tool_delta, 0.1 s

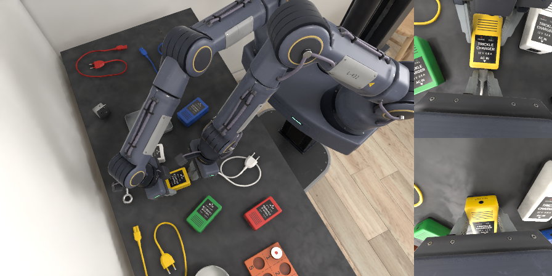R -122 889 258, 33 94 13, -36 0 93, 55. L -46 885 288, -33 93 -13, -36 0 93, 18. Base. Camera 912, 0 91 42, 100 0 0

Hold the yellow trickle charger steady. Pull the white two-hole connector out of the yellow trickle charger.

R503501499500501500490 L486500495500499500482 B500500500
